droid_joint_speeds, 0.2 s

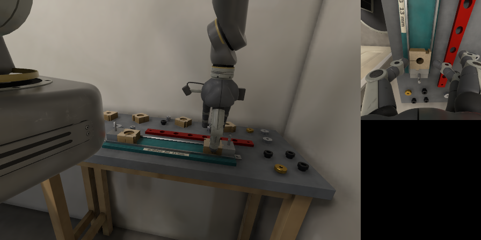R joints 51 31 33 126 -41 33 -20, 467 -159 60, 4 1 -100, 95 30 4, 63, tips 0 -44 176, 30 99 174, 0 42 178, -30 99 174. Torso joints 816. Base. Camera 15 -262 268, 85 41 -33, 45 -89 5

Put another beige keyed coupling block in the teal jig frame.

[-0.12, 0.04, -0.01, -0.32, 0.19, 0.28, 0.21, 0.54, 0.000, 0.000, 0.000, 0.000, 0.057, -0.041, 0.000, 0.000, 0.000, 0.000, 0.052, -0.036, 0.000, 0.000, 0.000, 0.00]
